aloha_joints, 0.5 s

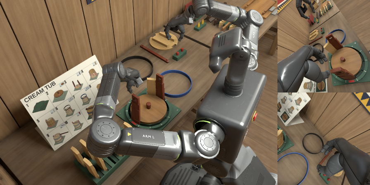R joints 103 81 -69 122 88 -84 33, 401 -331 302, 0 0 -100, 99 16 0, 40, tips 15 20 124, 24 74 126, 6 74 125, -10 40 66, -22 39 59. L joints 116 37 -103 104 125 -51 -29, 426 28 247, 1 -3 -100, -6 100 -3, 28, tips 15 -25 124, 24 -68 126, 6 -69 125, -10 -40 66, -22 -39 60. Torso joints 269. Base. Camera -66 707 1146, 38 -55 -74, -85 -53 -4
[2.031, 0.645, -1.801, 1.807, 2.186, -0.894, -0.511, 0.29, 0.015, -0.025, 0.124, 0.024, -0.068, 0.126, 0.006, -0.069, 0.125, -0.010, -0.040, 0.066, -0.022, -0.039, 0.060, 1.800, 1.412, -1.206, 2.134, 1.530, -1.459, 0.575, 0.41, 0.015, 0.020, 0.124, 0.024, 0.074, 0.126, 0.006, 0.074, 0.125, -0.010, 0.040, 0.066, -0.022, 0.039, 0.059, 0.269, 0.000, 0.000, 0.000]

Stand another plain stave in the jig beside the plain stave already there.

[1.955, 1.020, -1.781, 1.954, 2.276, -1.123, -0.929, 0.29, 0.015, -0.026, 0.124, 0.024, -0.068, 0.126, 0.006, -0.068, 0.125, -0.010, -0.040, 0.066, -0.021, -0.039, 0.059, 1.800, 1.412, -1.206, 2.133, 1.531, -1.459, 0.573, 0.41, 0.015, 0.019, 0.124, 0.024, 0.074, 0.125, 0.006, 0.074, 0.125, -0.010, 0.040, 0.066, -0.021, 0.039, 0.059, 0.269, 0.000, 0.000, 0.000]
